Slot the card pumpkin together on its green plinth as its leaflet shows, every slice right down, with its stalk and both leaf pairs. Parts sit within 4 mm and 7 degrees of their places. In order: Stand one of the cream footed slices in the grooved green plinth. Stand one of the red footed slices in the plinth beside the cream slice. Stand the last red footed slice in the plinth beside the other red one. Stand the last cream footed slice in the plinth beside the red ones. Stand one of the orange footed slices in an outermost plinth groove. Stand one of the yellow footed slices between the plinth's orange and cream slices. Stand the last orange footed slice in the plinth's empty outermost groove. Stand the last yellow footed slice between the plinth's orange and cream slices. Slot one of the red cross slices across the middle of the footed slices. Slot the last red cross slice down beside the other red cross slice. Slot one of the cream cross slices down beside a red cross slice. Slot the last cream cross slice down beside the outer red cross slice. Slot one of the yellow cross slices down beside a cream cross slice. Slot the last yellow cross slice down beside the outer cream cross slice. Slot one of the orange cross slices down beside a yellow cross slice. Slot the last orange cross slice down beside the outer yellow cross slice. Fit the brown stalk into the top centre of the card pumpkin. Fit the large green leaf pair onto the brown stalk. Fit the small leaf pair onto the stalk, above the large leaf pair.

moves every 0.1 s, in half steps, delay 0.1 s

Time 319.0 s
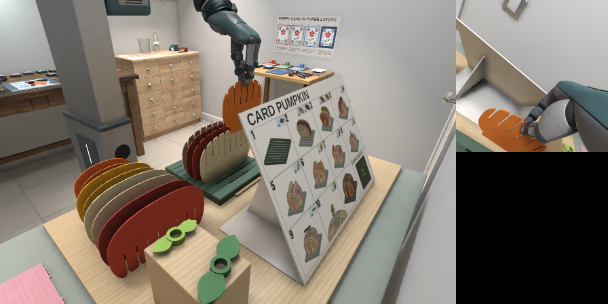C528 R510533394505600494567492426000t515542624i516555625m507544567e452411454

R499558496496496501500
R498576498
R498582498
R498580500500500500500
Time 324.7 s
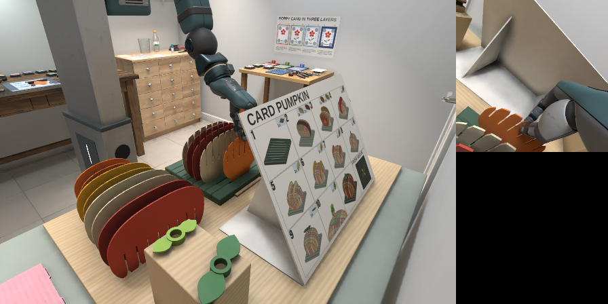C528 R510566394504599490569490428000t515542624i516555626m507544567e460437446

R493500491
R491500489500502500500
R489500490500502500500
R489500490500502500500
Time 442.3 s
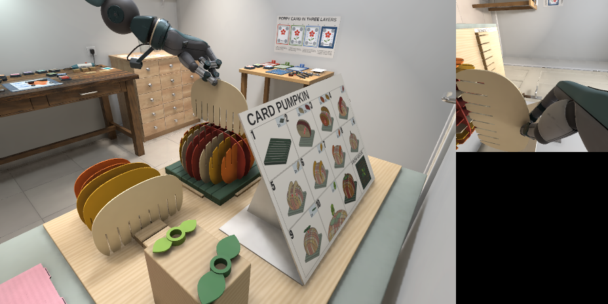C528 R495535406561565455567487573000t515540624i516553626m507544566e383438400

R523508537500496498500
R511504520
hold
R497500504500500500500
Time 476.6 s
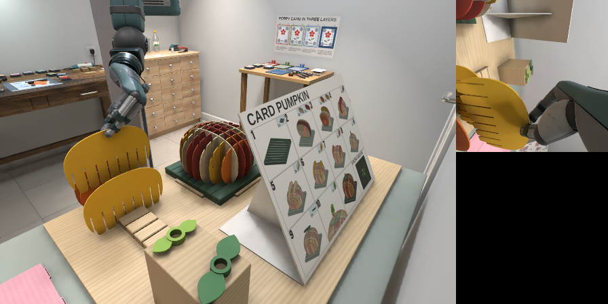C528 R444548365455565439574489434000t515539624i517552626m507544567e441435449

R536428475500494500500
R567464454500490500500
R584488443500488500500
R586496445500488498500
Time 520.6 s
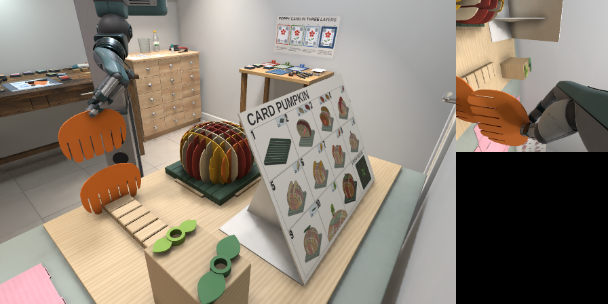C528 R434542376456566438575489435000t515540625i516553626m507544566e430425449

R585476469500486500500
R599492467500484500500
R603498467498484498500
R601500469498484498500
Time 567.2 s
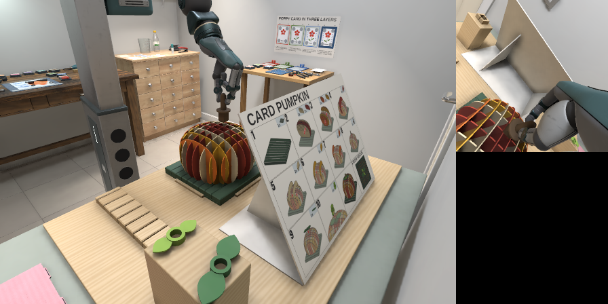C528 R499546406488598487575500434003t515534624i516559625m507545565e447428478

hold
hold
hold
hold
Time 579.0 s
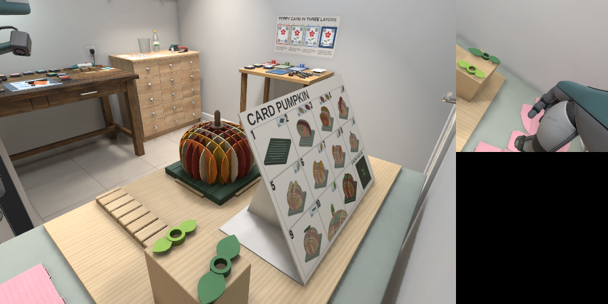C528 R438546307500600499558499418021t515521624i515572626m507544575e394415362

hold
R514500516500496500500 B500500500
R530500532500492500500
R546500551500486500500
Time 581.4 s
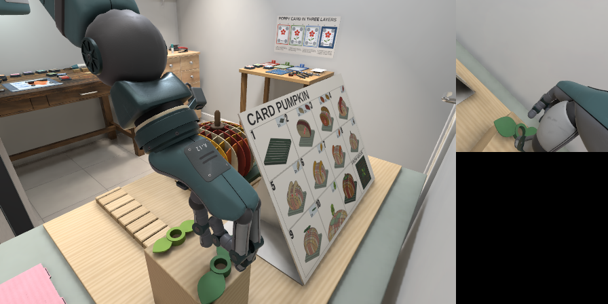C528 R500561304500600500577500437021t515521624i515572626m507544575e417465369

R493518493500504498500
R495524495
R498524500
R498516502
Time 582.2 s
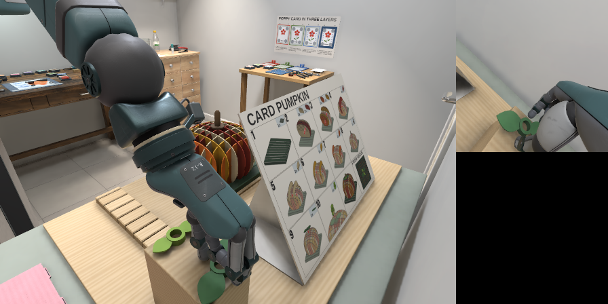C528 R499566303500600500576500435022t515521624i515572626m507544575e416471369

Rt500505500
Ri500494500
Rt500505500i500498500
Rt500504500
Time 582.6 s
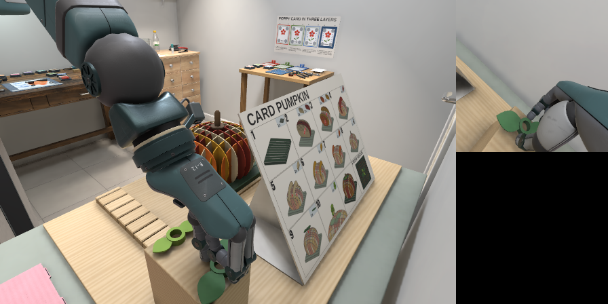C528 R499566303500600500576500435015t515525624i515568626m507544575e416470369

Rt500505500i500499499
Rt500505500
Rt500505500
Rt500505500
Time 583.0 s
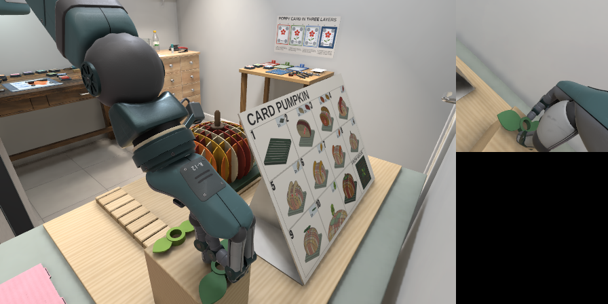C528 R499566303500600500576500435011t515529625i515567625m507544575e416470369

R500500500t500506499
R500482500t500503499i500498500
R498462502t501505498i501494499m500500497
R482454516
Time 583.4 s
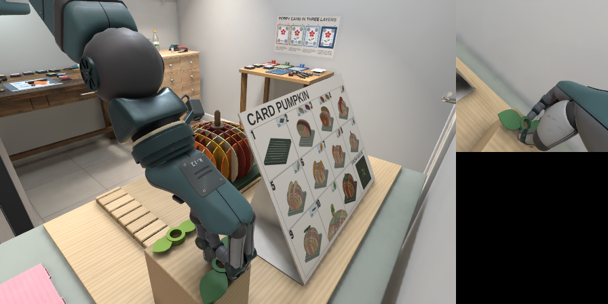C528 R499562304501600500576500435009t515531624i515567625m507544574e416464368

R461460535m500500497
R442464553t500505499m500500497
R429468565m500500497
R422470570m500500497
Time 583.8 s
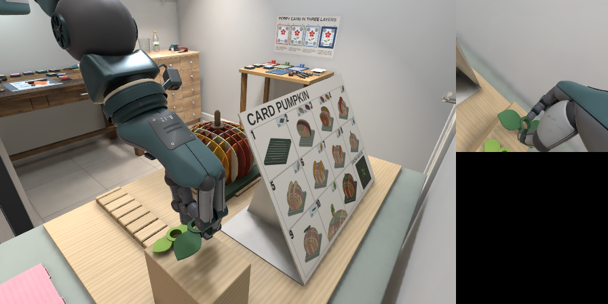C528 R487555314501600499576499435009t515531624i516566625m507544570e415439369

R420472570
R419472566m500500497
R414474551502504502500
R410482512502510502500
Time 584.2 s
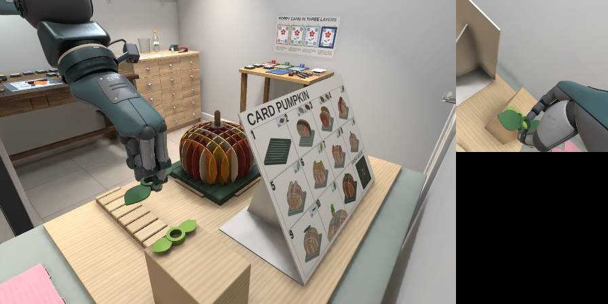C528 R472549326501600499576498435009t515531624i516566625m507544567e412424372

R407490471502516502500
R412498446502518502500
R422500437500518502500
R437500445500516502500
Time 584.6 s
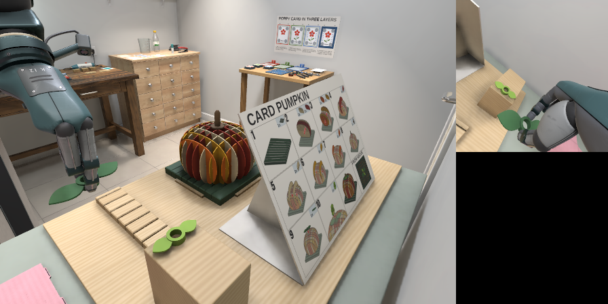C528 R451547318501600500567499425009t515531624i516566625m507544566e402417367

R453500459500512500500
R475500478
R491500491
hold
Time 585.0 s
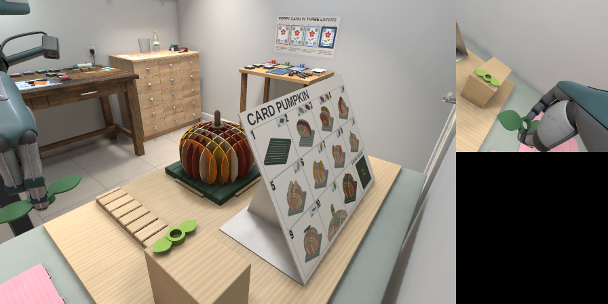C528 R445547312501600500562499422009t515531624i516566625m507544566e399417365

hold
R498500500500500500500
hold
B500500503
B500500514
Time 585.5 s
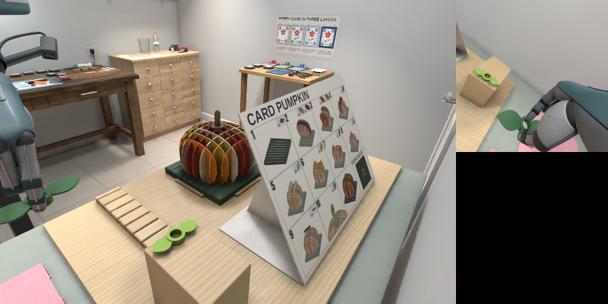C528 R445547312500600499562499422009t515531624i516566625m507544566e398417364

B500500529
R502500502 B500500543
B500500555
B500500565
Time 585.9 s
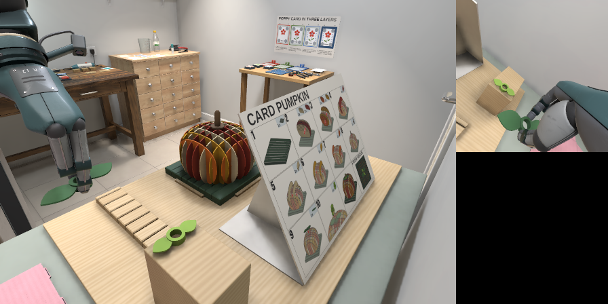C528 R457547326500600500571499430009t515531624i516566625m507544566e404417372

R500500502 B500500570
B500500573
B500500572
B500500567
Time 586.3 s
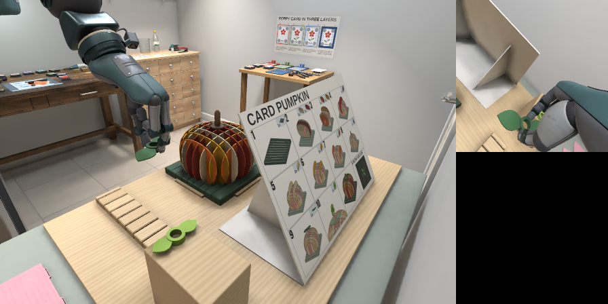C528 R472547350501600500583499445009t515531624i516566625m507544566e411417384

B501500560
Rt501504499i500494498 B501500549
R500500500 B500500537
B500500522
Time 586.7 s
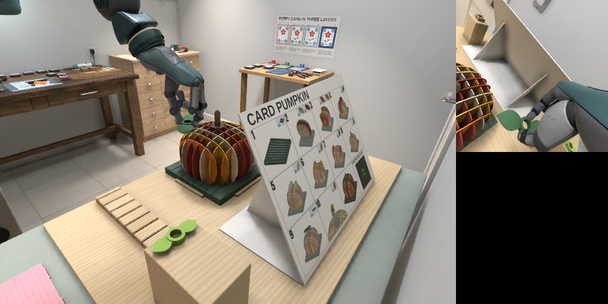C528 R481547374501600500591499460009t515531624i515566625m507544566e416417398

R498498498 B502500508
R500498498 B508500499
R502500500 B519500497
B531500497
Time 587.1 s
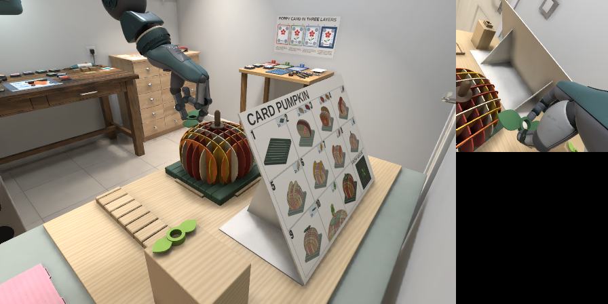C528 R483547378501600500592499461009t515530624i515566625m507544566e417417401

B542500498
B551500497
B558500496
B563500494
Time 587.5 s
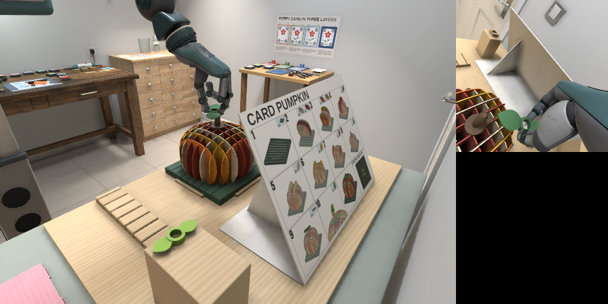C528 R498547394501600500592499460009t515530624i515566625m507544566e432417418

B565500493
B565500493
B563500493
B559500493
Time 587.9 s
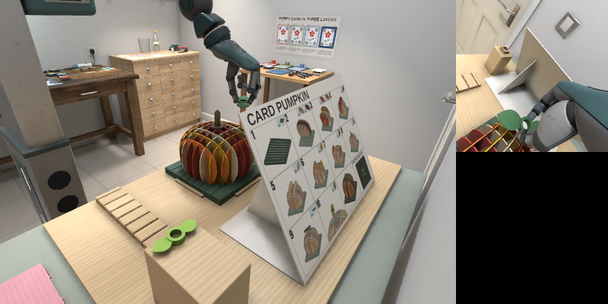C528 R513547410501600500591499459009t515530624i515566625m507544566e446417433

B552500494
B543500495
B533500497
B521500498
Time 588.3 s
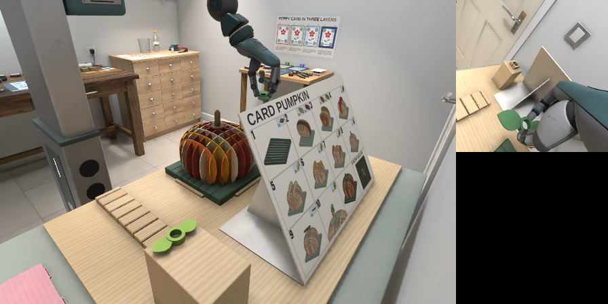C528 R527547424500600499590499457009t515530624i515566625m507544566e460417449

B509500499
hold
hold
R481500489500502500500 B500500500
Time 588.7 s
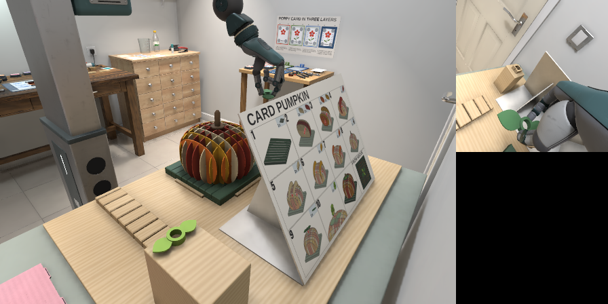C528 R529547426501600500590499457009t515530624i515566625m507544566e464417453

R462500479498506500500
R440498466498510500500
R423498453498514500500
R414498448498516500500
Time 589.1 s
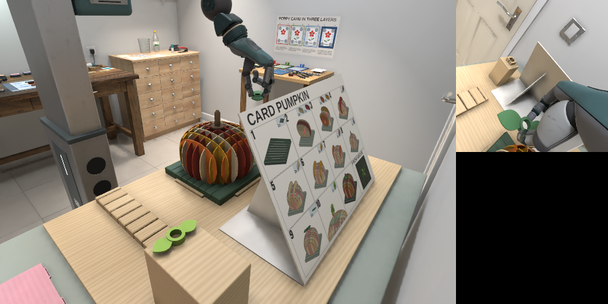C528 R519547420501600499588499452009t515530624i515566625m507544566e461415450

R412500448496516499500
R414500448496516499500
R420500451498516500500
R439508462498512502500
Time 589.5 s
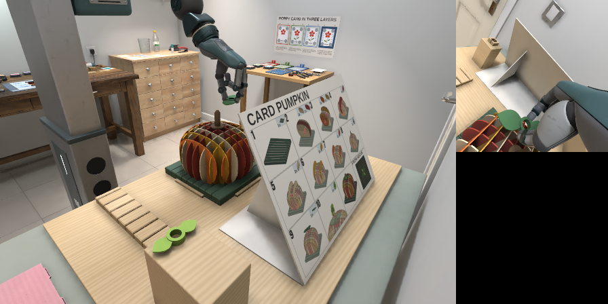C528 R499547408501600496580496440009t515530624i515566625m507544566e453411441

R461518475500508502500
R482514487t499506499i501495499
hold
hold
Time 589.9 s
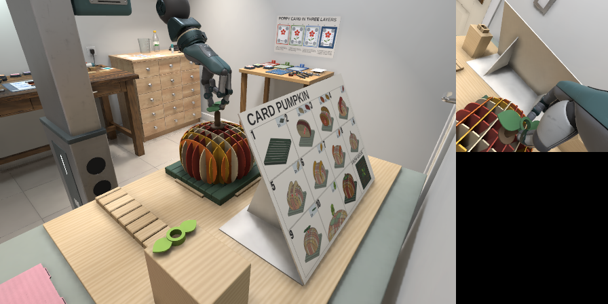C528 R495549405500600496578497438009t515531625i515566625m507544566e451413438

hold
R500500502500502498500
R501502504503504496500
R501502504503504496500
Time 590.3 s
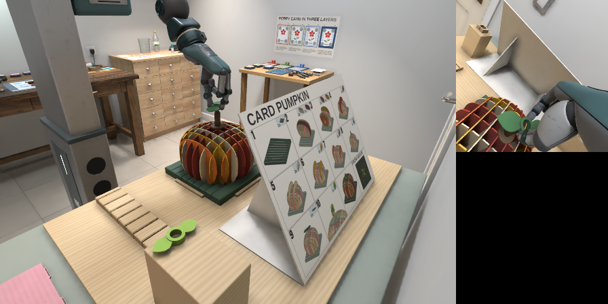C528 R494549405501600496577497437009t514531625i515566625m507544566e451413437

hold
hold
R502504500t502505499
R502510502500502498500
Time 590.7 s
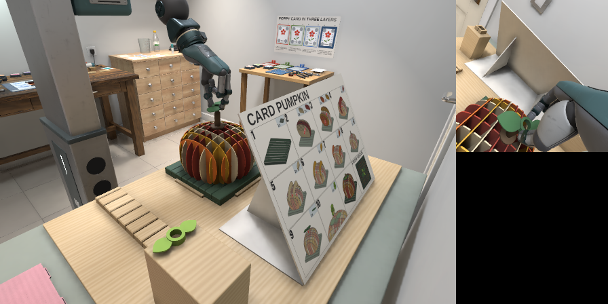C528 R494550405502600497576496436009t514531625i515566625m507544566e452413437

R502514502
R500514502
R500514500
R500514500
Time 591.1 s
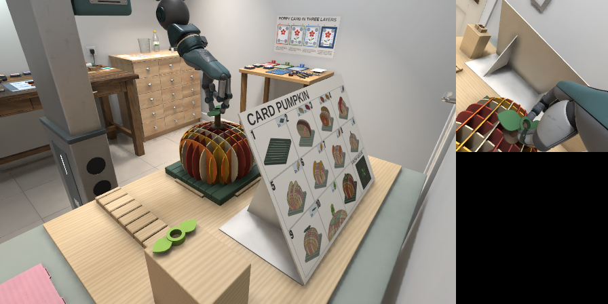C528 R495553406503600497576496435009t515531625i515566625m507544566e453416436

R500510500
hold
hold
hold
R500512500500498502500t500505499i501496500m500500501
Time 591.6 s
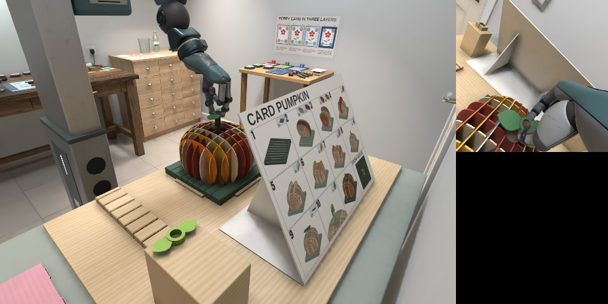C528 R495554406503600497576496435009t515531625i515566625m507544566e453417436

R500524500499496504500t499504499i500497500
R500530500497496504500m500500502
R500528500498496502500t500503499i500497499
R500518502m500500502
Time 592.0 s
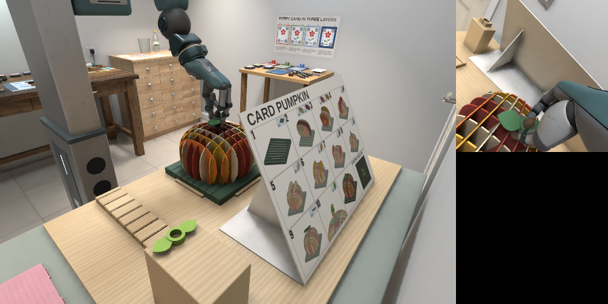C528 R495558406501600496577497437009t515531625i515567626m507544567e455421435

hold
Rm500500502
R500500500t501502500
Ri500498500
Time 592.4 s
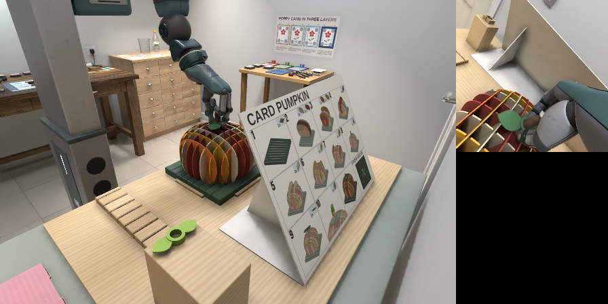C528 R495561406501600496578497438009t515531624i515567625m507544569e456423434

Rt500501500i500499500m500500499
Rt500499500i500501500
Rt500497500i500503500
Rt500495500i500505500
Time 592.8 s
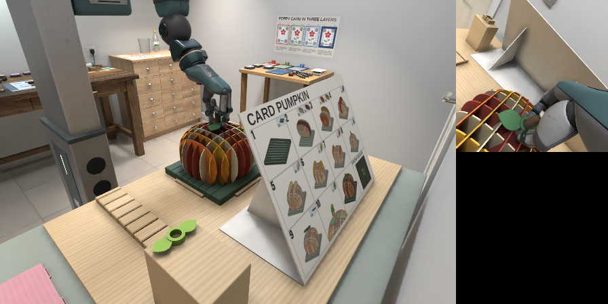C528 R495561406501600496578497438010t515530625i515567625m507544569e456423434

Rt500491500i500506500m500500502
Rt500493500i500502500m500500504
Rm499500504
Rm499500503
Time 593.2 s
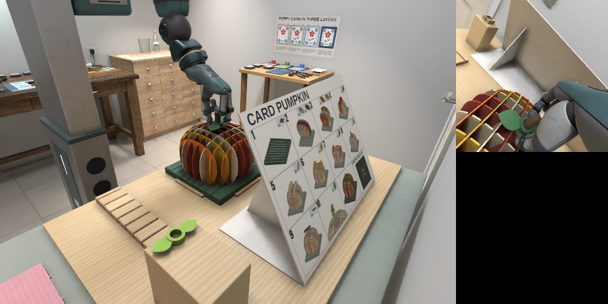C528 R495561406501600496578497438021t515522625i515573625m507543571e456423434

hold
R500498500
R500484500m500500501
R500466500
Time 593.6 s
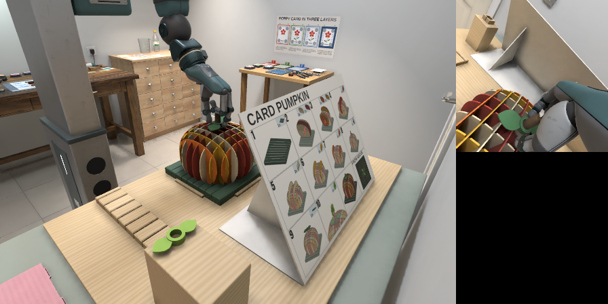C528 R495559406501600496578497438022t515521625i515572625m506543573e455422435

R500448498
R503440490500502500500
R521454460502506500500
R540474429504508501500
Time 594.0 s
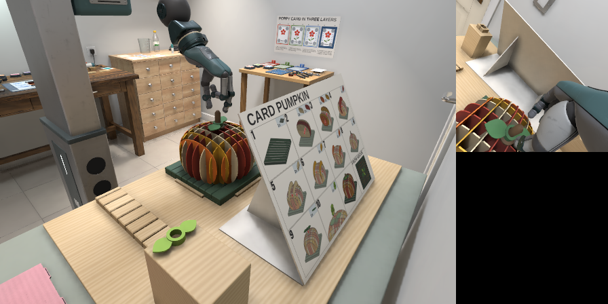C528 R496549404502600496577496437022t515521625i515572625m506543574e452414437

R548486414504508501500
R544490415502508500500
R533490434502506500500
R522494455502506500500
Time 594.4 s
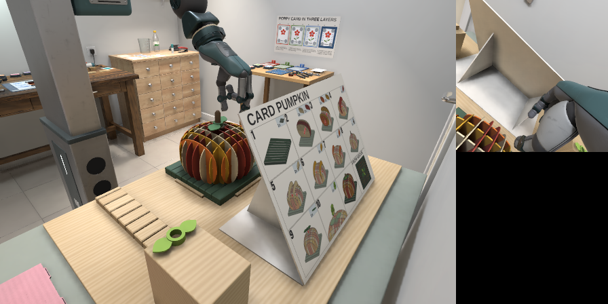C528 R506546387500600499573499432022t515521625i515572625m506543574e451416434

R511496475
hold
hold
hold
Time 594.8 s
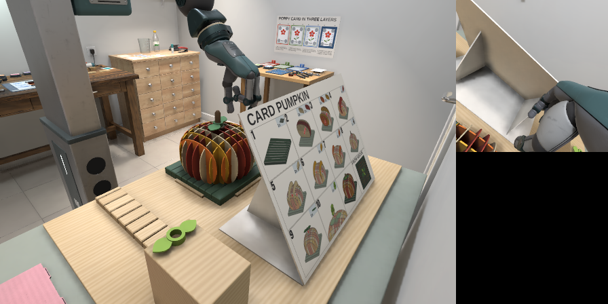C528 R508546382500600500572499431022t515521625i515572625m506543574e451418432

B497500500
B489500502
B478500504
B466500506
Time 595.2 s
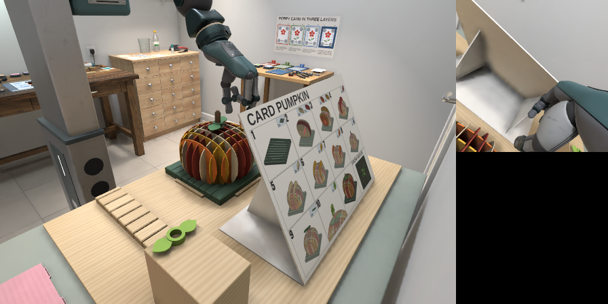C528 R507546381500600499572499431022t515521625i515572625m506543574e450418431

B455500508
B446500510
B440499511
B436499511
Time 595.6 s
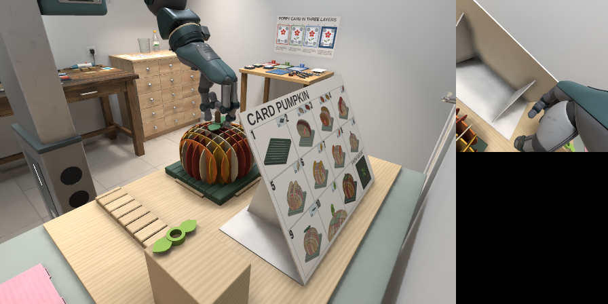C528 R495546368500600499574499433022t515521625i515572625m506543574e438418419

B435499510
B436499510
B438499510
B443500509
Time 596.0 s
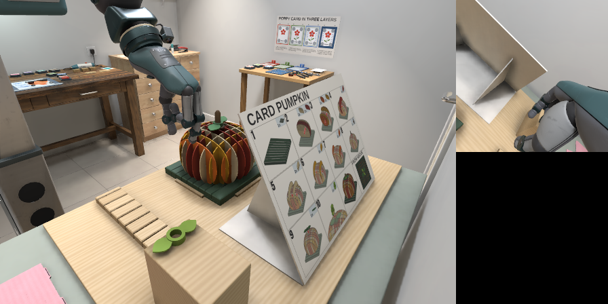C528 R480546351501600499576499435022t515521625i515572625m506543574e422418400

B451500508
B461500508
B472500506
R503500504498500500500 B484500503
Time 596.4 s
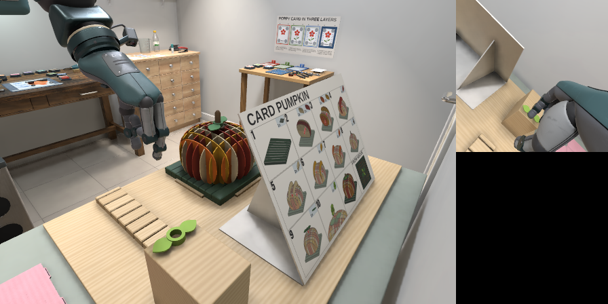C528 R469546338501600500578499437022t515521625i515572625m506543574e409418384

R502500502
hold
hold
hold
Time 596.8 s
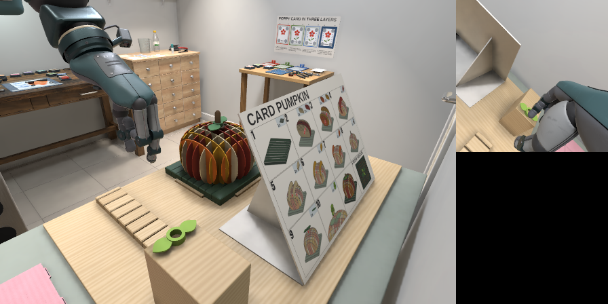C528 R469546337501600499578499437022t515521625i515572625m506543574e407418381

hold
R492504481502504500500
R491510460502508502500
R514524443
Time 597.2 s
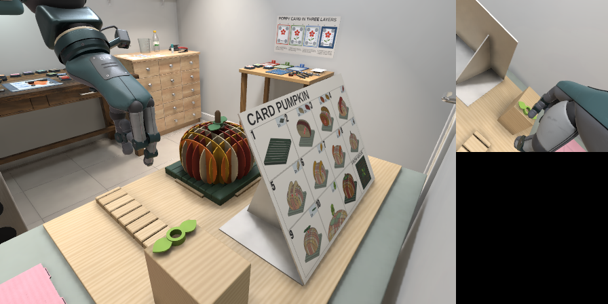C528 R467547333500600500576500435022t515521625i515572625m506543574e407420379

R543540435500504500500
R559550435
R562552442
R548542456
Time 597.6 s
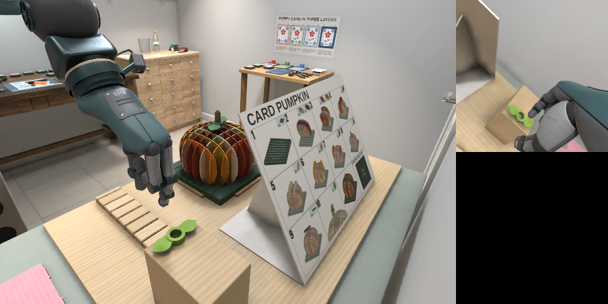C528 R477555321500600500575501434022t515521625i515572625m506543574e409433375

R532530470
R518516484
hold
hold
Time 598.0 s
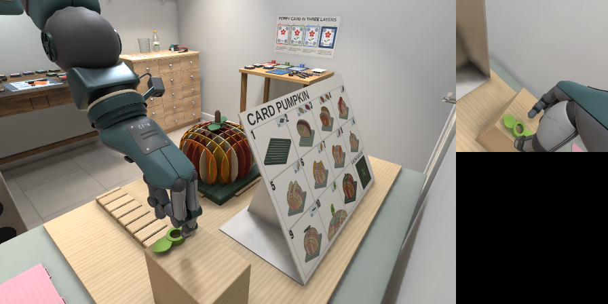C528 R483561316500600500575500434022t515521625i515572625m506543574e412446374

hold
R500510498
R500522498
R500526500
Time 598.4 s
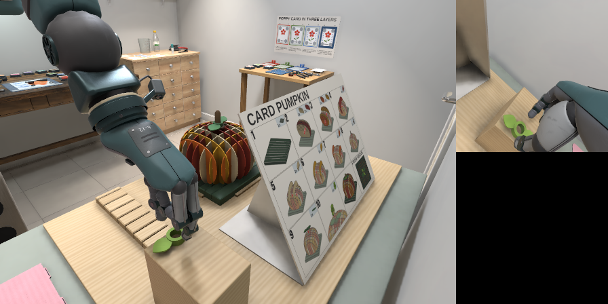C528 R483562316500600500575500434022t515521625i515572625m506543574e412447373

R500522500
R500514500
hold
hold
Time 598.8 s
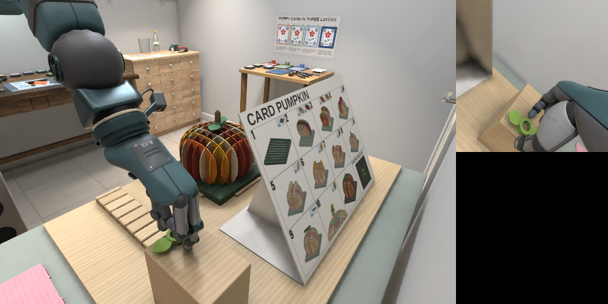C528 R483566315500600500575500434021t515521625i515572625m506543574e412452373

Rt500507500i500495500
hold
Rt500506500i500494500
Rt500506500i500494500
Rt500505500i500494500
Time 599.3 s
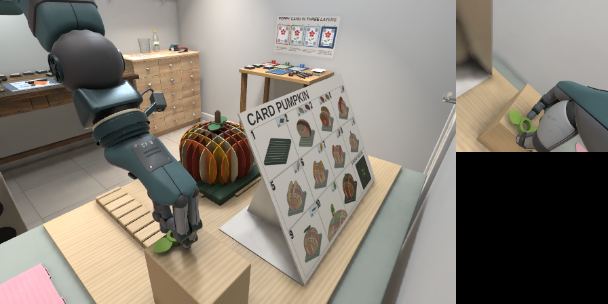C528 R483566315501600500575499434013t515527625i515568626m506543574e412452373

Rt500501499i500498499
Rt501504498i501494498m500500499
Rt501505498i501493498m500500497
Ri501494499
